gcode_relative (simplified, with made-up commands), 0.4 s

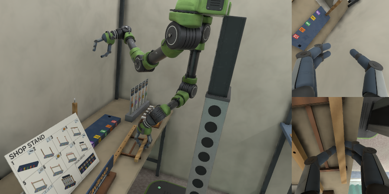R 247 101 29, -1 0 -100, -99 -13 1, 15, tips 0 -16 144, 12 16 146, -12 16 146. L 661 -36 521, 25 60 -76, 66 47 58, 48, tips 0 33 146, 12 -32 146, -12 -32 147. Base. Camera -117 1211 794, 30 -88 -36, -93 -36 10

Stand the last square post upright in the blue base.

T1 G91 G1 X0.6 Y0.7 Z25.7 A0.0 B0.0 C0.0 S0.3
T1 M100 (thumb) 0.0 5.1 -2.9
T1 M100 (index) 0.0 -4.9 -1.8
T1 M100 (middle) 0.0 -4.9 -1.8
T2 G91 G1 X0.0 Y0.0 Z0.0 A0.0 B0.0 C0.0 S48.2
